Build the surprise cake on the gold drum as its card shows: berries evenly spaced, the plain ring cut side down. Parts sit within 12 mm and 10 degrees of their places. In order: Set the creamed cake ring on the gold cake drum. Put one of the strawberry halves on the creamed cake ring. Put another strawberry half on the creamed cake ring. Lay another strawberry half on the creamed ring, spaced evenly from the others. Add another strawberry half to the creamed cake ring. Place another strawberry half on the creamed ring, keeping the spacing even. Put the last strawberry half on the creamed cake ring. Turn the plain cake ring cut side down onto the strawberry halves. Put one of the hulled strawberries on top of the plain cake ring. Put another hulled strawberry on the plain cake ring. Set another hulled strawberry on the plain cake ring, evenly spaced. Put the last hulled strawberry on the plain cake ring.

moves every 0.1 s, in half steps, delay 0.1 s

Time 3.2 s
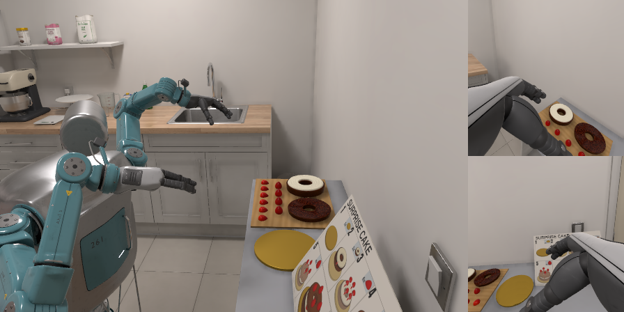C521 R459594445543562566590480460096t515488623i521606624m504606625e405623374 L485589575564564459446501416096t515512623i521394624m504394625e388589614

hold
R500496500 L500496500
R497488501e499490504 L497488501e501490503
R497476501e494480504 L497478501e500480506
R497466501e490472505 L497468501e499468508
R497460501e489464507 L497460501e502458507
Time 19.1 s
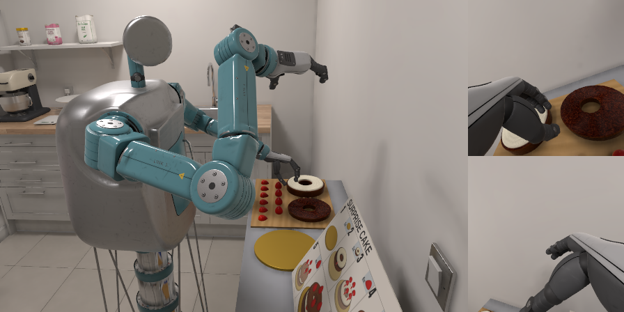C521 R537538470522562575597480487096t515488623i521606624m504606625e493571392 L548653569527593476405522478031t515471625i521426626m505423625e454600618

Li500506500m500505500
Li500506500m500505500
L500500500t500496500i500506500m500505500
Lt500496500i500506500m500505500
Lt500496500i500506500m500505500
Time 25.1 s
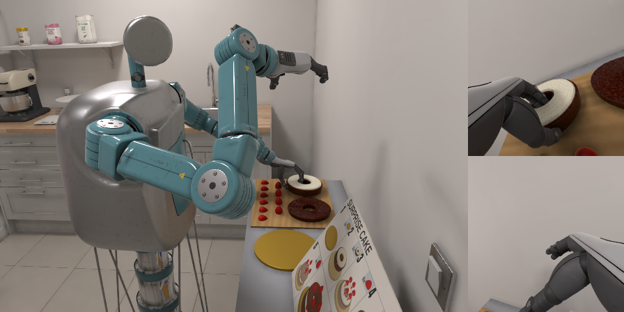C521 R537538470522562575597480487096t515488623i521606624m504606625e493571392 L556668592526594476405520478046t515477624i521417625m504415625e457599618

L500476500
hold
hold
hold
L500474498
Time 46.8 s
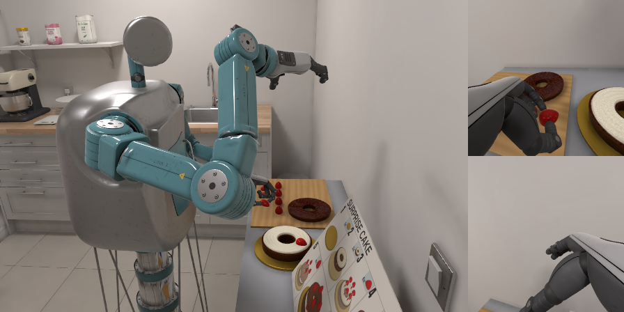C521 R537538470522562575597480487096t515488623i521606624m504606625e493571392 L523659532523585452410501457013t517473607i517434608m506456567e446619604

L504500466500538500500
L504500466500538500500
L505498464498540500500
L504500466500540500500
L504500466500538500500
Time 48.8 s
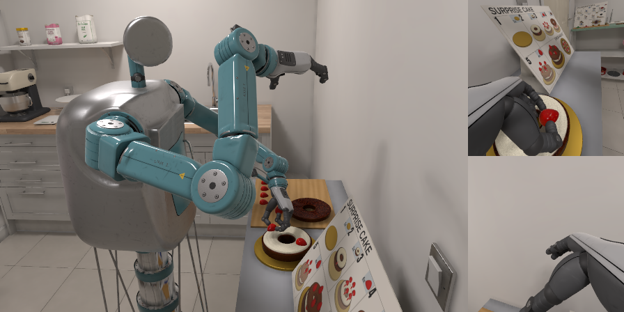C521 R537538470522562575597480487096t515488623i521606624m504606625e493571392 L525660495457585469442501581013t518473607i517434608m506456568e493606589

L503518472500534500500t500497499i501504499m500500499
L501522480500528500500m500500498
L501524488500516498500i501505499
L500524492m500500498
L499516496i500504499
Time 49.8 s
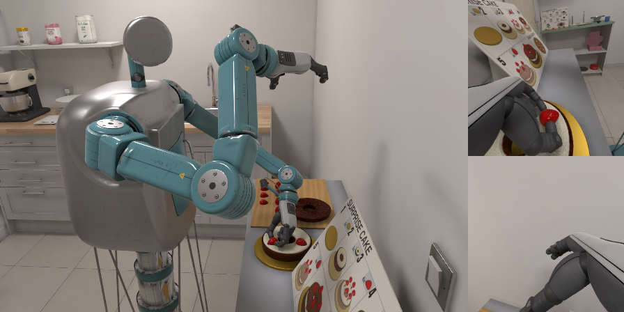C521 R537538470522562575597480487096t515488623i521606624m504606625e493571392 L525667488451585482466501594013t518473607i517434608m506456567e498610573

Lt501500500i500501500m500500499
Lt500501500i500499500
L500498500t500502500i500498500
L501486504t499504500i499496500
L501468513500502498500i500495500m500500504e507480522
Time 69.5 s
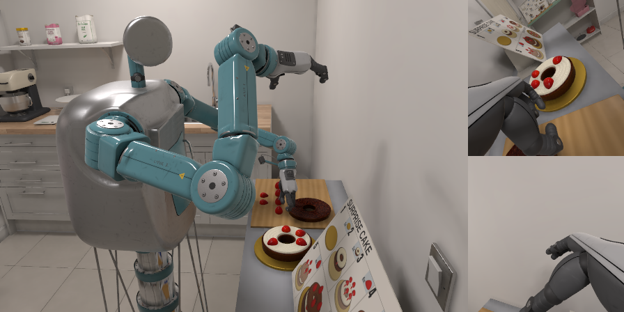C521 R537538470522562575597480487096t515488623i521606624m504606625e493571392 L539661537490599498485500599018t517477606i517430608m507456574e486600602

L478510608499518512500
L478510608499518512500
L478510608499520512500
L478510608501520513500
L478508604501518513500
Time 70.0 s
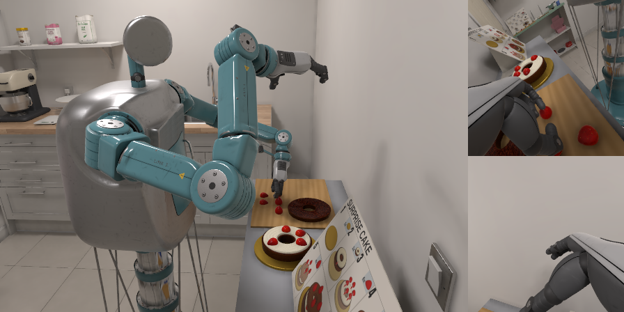C521 R537538470522562575597480487096t515488623i521606624m504606625e493571392 L533664563480598499500501600018t517477606i517430608m507456574e482597608

L480508598500516510500
L485506579500514508500
L489504555501510506500
L493502527
hold
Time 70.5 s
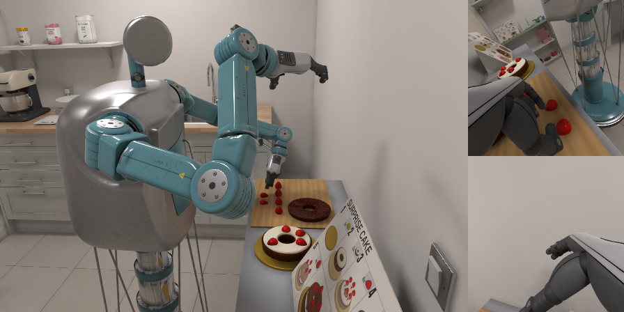C521 R537538470522562575597480487096t515488623i521606624m504606625e493571392 L528665584473596501512503599018t517477606i517430608m507456574e482596609

hold
hold
L496518499
L490536500
L484548500
L484550500e500514490
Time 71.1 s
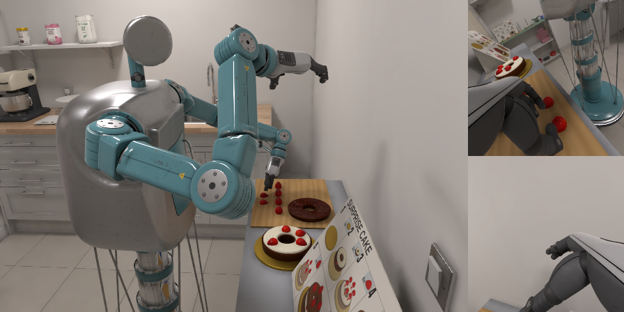C521 R537538470522562575597480487096t515488623i521606624m504606625e493571392 L526669584472596501512502599018t517477606i517430608m507456574e482597608

L488542499e502510490
L494526501
L496514501
hold
Lt499501501
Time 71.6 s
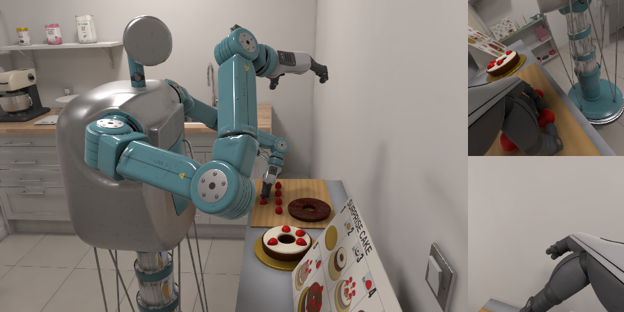C521 R537538470522562575597480487096t515488623i521606624m504606625e493571392 L524677584473596501512502599018t517476606i517430608m507456574e482600606

Li500499500
hold
L498504500t500496501i501505500
hold
L498502500500500502500
Li500505500
Lt500501500i500502499
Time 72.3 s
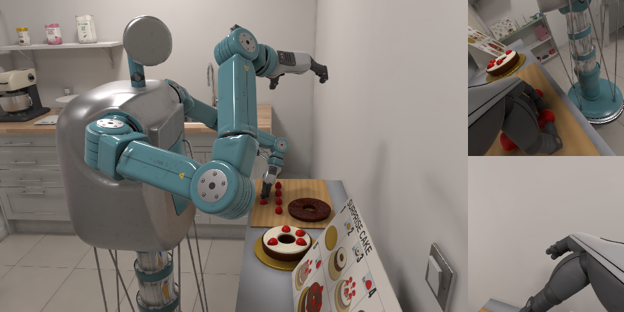C521 R537538470522562575597480487096t515488623i521606624m504606625e493571392 L524677584473596502512502599014t517475606i518433608m507456574e482600606

Lt500498499i500503498m500500497
hold
Lt500496499i501504499m500500497
Lm500500497
Lm500500497
Lm500500497
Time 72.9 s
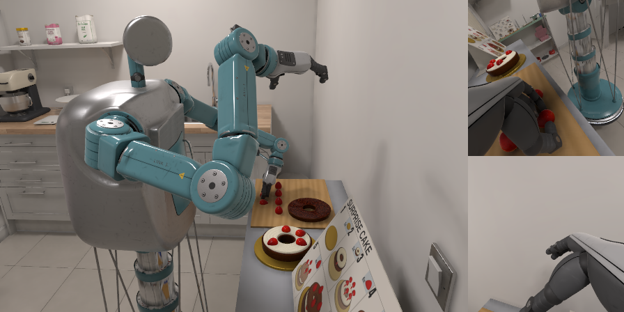C521 R537538470522562575597480487096t515488623i521606624m504606625e493571392 L524677584472596502512502599013t518474606i518434608m507456570e482600606

L498500500
Lm500500497
L500498500
L500490498t499499499i500503499m500499498
L501476496t499500499m500499500
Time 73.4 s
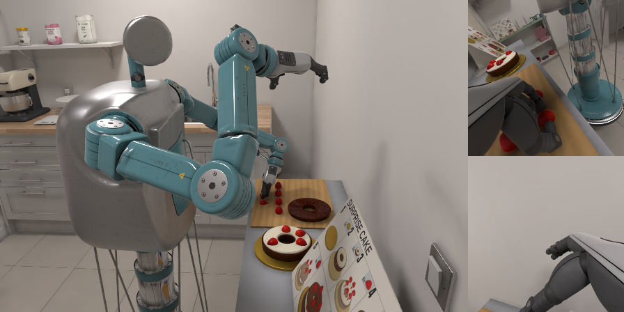C521 R537538470522562575597480487096t515488623i521606624m504606625e493571392 L524676584472596502512502599013t518473606i518434608m507456566e482599606

L501464496500492500500m500500501
L501460496500480500500m500501502
L500460492500470500500
L499460485500464500500
L499462477500462500500
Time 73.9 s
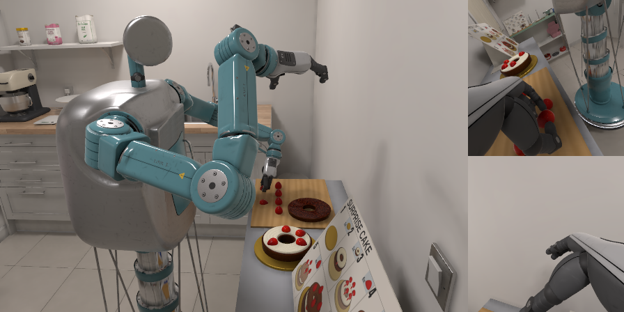C521 R537538470522562575597480487096t515488623i521606624m504606625e493571392 L524667582472596498496501600013t517474606i517434608m507456567e477595612

L501466471498462500500
L500472465498462500500
L501478461498462500500
L500486459500462500500
L500492457500462500500
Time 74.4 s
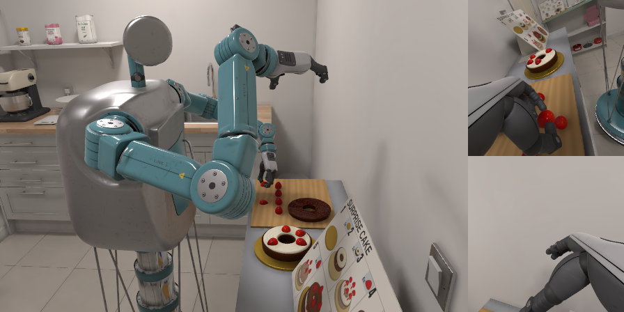C521 R537538470522562575597480487096t515488623i521606624m504606625e493571392 L524660573475596488462502592013t517474606i517434608m507456567e468588620

L499496454500462500500
L500498457500462500500
L500500457500462500500
L501500455498462500500t500498499
L499502454498462500500t501497499i501504498m500499499
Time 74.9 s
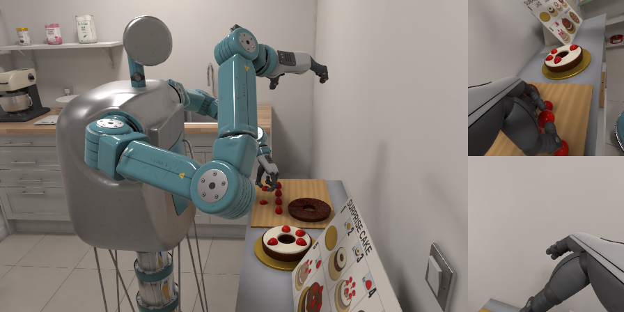C521 R537538470522562575597480487096t515488623i521606624m504606625e493571392 L525659561481596481433501574013t517474606i517434608m507456567e464584623

L499500454500462500500i501505498
L499498452500462500500t500497499m500499498
L499500452500460500500
L501500453498460500500
L501500455498460500500
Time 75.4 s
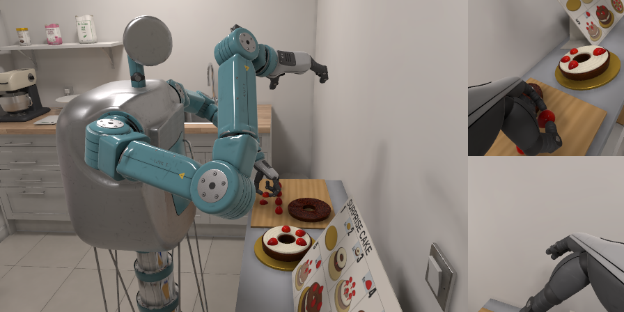C521 R537538470522562575597480487096t515488623i521606624m504606625e493571392 L525659548488596475412501547013t518474607i518435608m507455565e463586622

L501500455500460500500
L503500455500460498500e501558471
L503500455500462498500
L501500453500462500500
L501500453500460500500
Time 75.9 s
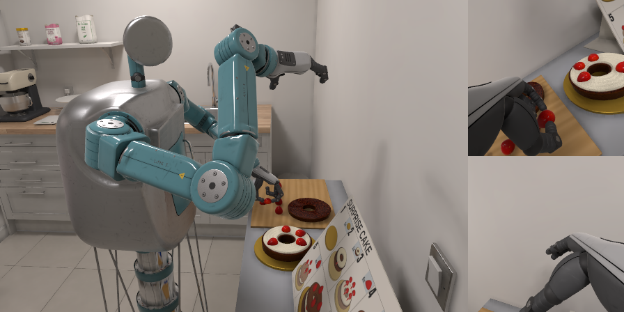C521 R537538470522562575597480487096t515488623i521606624m504606625e493571392 L525659535499596472400502509013t518473607i518435608m507455565e463604613

L501500455500460500500t499498498i500503499
L499500454502462500500m500501501
L499500452502462499500
L499500452500462498500m500501502
L499500452500462500500t500499499
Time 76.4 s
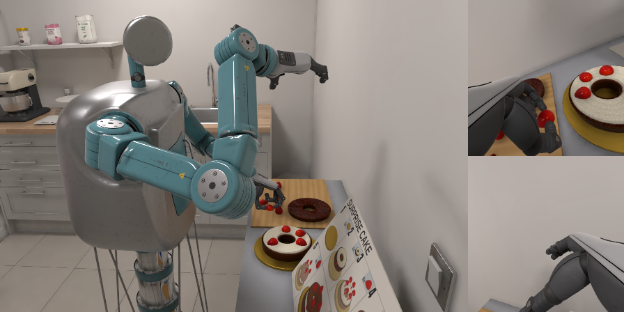C521 R537538470522562575597480487096t515488623i521606624m504606625e493571392 L526659524508596474403502477013t517473606i517434608m507456566e464619598

L499502452502462500500
L499502452502462500500e512536410
L499502452500462500500e511528412
L501506453500464500500
L501510453500464500500
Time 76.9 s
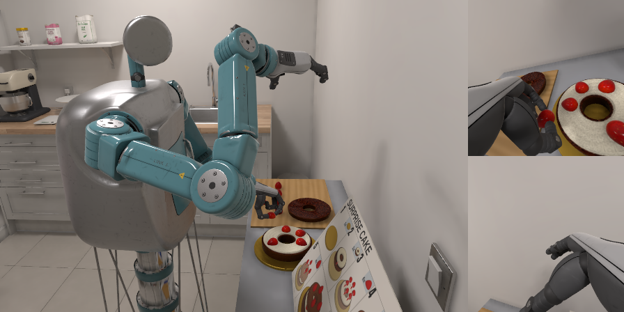C521 R537538470522562575597480487096t515488623i521606624m504606625e493571392 L526659511517596478417502445013t518473606i517434608m507456567e466631575

L501514455500462500500
L499518461500464500500
L499524469502470500500
L499526479502480500500
L499528487500490500500
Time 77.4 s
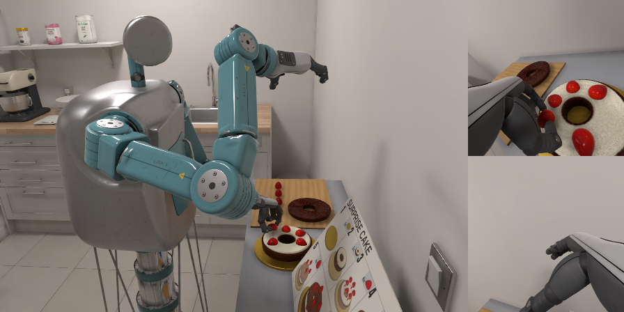C521 R537538470522562575597480487096t515488623i521606624m504606625e493571392 L527664501522596485437502422013t518473606i517434608m507456567e466634553

L499522494
L500512498
L500502500
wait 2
Li500503499m500500501
L500498500t500499500i500501500m500500501
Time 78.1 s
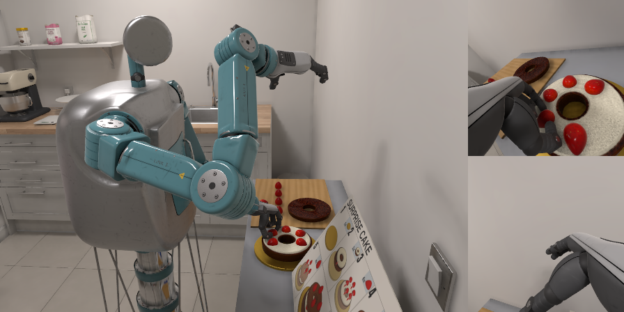C521 R537538470522562575597480487096t515488623i521606624m504606625e493571392 L527668500523596485439502421013t518473606i517434608m507457567e465635550

Lt500501500i500499500m500500499
L502494500t500502500m500500499
L501480506t500503500i500497500e511498507
L500466516500496500500t499504500i499495500m500500502
L497466545501488504500t499502500m500500505
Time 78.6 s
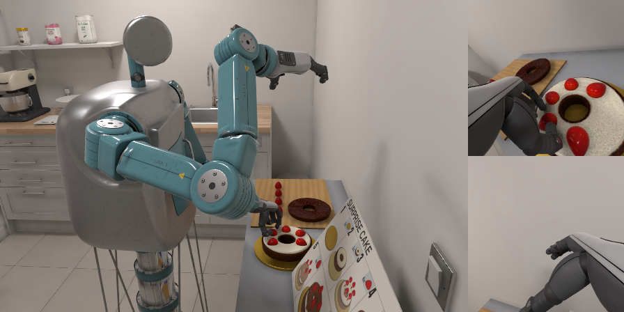C521 R537538470522562575597480487096t515488623i521606624m504606625e493571392 L527665501523596485439502420016t518476607i517432608m507457567e466634551

L496474573502482507500m500500505
L495488594504478509500m500500504e470510528
L496500600504476509500i500500499m500500503e452514519
L495508602504476509500e451512517
L495510602504476509500e460506519
